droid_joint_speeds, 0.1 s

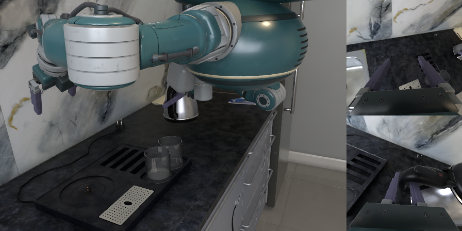R joints -18 7 21 127 39 -63 145, 358 -241 157, 79 21 -58, 32 -95 8, 25. L joints 67 93 -62 128 89 -48 -153, 370 254 320, 61 -35 -71, -26 -94 24, 80. Torso joints 662. Camera -203 705 515, 46 -82 -35, -88 -47 -5

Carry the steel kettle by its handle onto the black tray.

[0.28, 0.08, -0.44, -0.15, 0.11, -0.18, -0.21, 1.00, 0.00, 0.00, 0.00, 0.00, 0.00, 0.00, 0.00, 0.00, 0.000]
